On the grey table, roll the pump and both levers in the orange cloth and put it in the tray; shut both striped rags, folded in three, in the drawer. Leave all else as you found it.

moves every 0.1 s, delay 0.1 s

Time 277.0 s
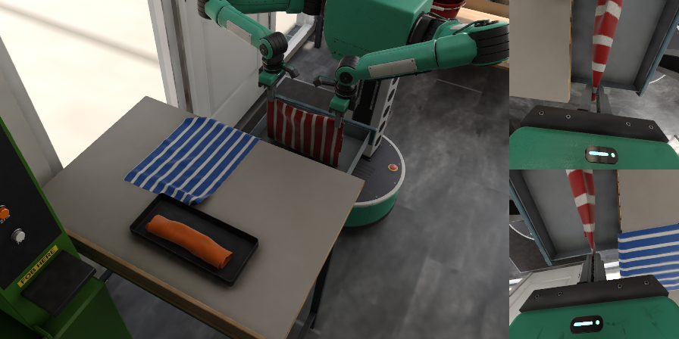C548 R514753561500600500451500413003e459701637 L570753530499600500548500588010e651658506

R498503497 L499503498
R496508493500500501500 L497508495499500500500
R495512490499500501500 L496512492
R495514489498500501500 L495513490499500501500
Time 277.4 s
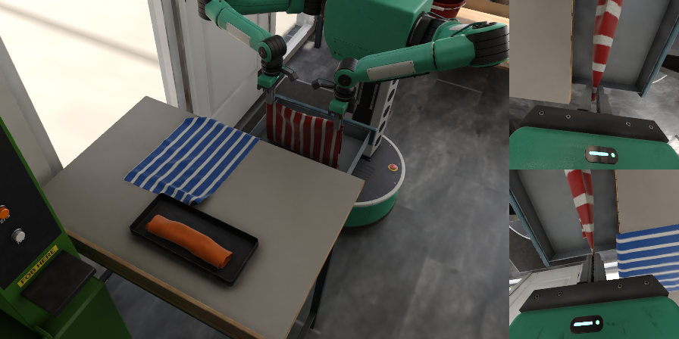C548 R513756558499600499451499413003e459703635 L569756528500600499548501588010e649659505

R495515489498500501500 L495514489498500502500
R494515488498500501500 L495515490
R493514488498500502500 L495515489497500501500
R494514488497500502500 L494515488497500502500
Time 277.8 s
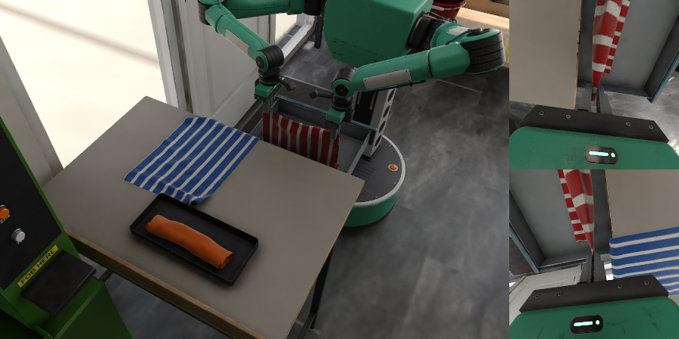C548 R510762554498600497451496413003e459706634 L567762524498600497548503588010e647662504

R494514488496500502500 L493515488497500502500e493514494
R494515488496500502500 L494515488496500502500e496519491
R495515490496500502500 L496515490496500502500e496517493
R497515494496500502500 L497514494496500503500e495512496
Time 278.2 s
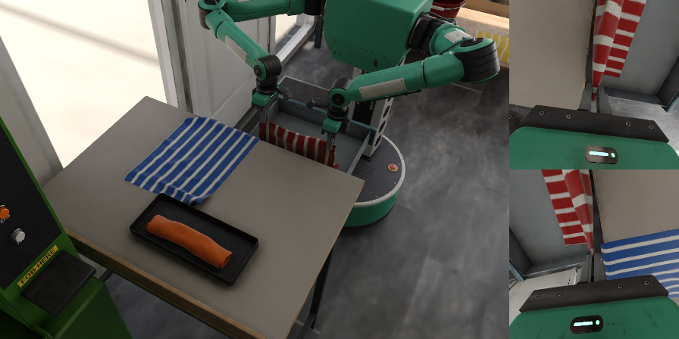C548 R507770548495600491452490413003e460710632 L564770518495600492548510587010e644669501

R499514498495500503500 L499514498495500503500e496514495
R500514500495500503500 L500515501495500503500e498519493
R501515501495499503500 L501515500495500503500e498517494
R501515500494499503500 L501515500494500503500
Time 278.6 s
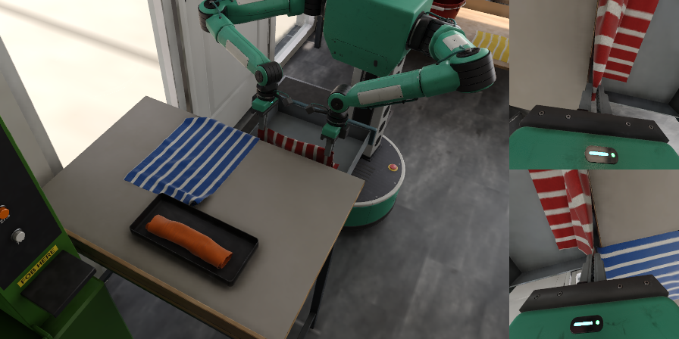C548 R507776547491598485453482414003e460713633 L563776517491598484548518586010e643675498

R501512500495500503500 L501513501495500503500
R501509501496500502500 L500509502496500502500e497512496
R501504501 L501504501498500501500
L501501500
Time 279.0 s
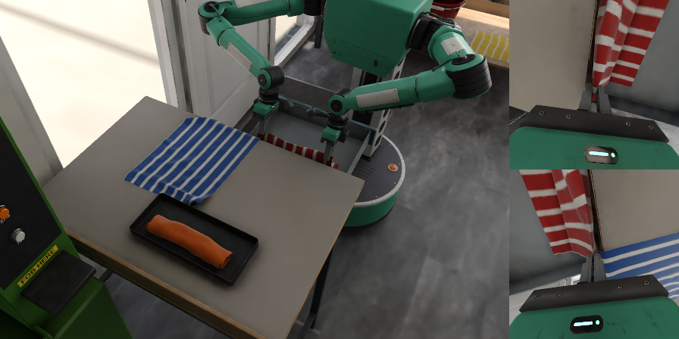C548 R507781547488597479453476415003e459715634 L563781517488597479547524585010e642679497

hold
hold
hold
R501499501
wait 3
